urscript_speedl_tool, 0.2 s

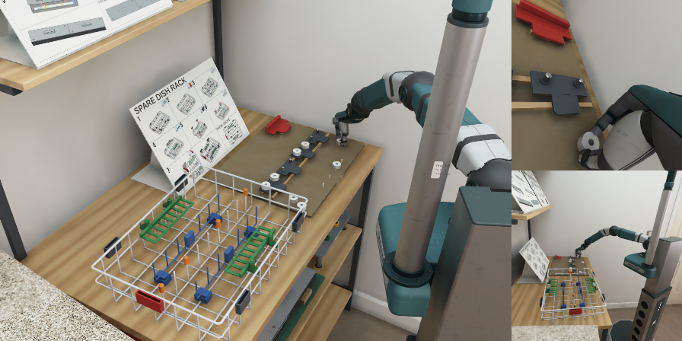R 295 971 1530, 0 100 0, -20 -1 98, 11, tips 15 28 124, 15 63 125, 6 44 67. Base. Camera 998, 0 58 81, 100 0 0

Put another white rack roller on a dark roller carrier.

speedl(in_tool([0.020, 0.005, -0.086, 0.01, 0.00, -0.03]), a=5)
rq_move(255)
set_thumb([0.000, 0.000, 0.000])
set_index([0.000, 0.000, 0.000])
set_middle([0.000, 0.000, -0.005])
set_base([0.000, 0.000, 0.00])
